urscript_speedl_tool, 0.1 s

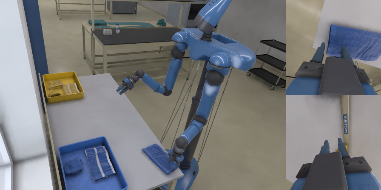R -93 917 1451, -68 65 -34, -58 -76 -29, 31. L 337 1168 967, -4 100 5, -65 -7 76, 53. Base. Camera 2045, 6 54 84, 99 -11 0

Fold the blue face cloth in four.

speedl(in_tool([0.000, 0.000, 0.000, 0.00, 0.00, 0.00]), a=5) # right
rq_move(171) # right
speedl(in_tool([-0.006, 0.006, 0.034, 0.00, 0.00, 0.00]), a=5) # left
rq_move(110) # left
set_base([0.000, 0.000, 0.00])
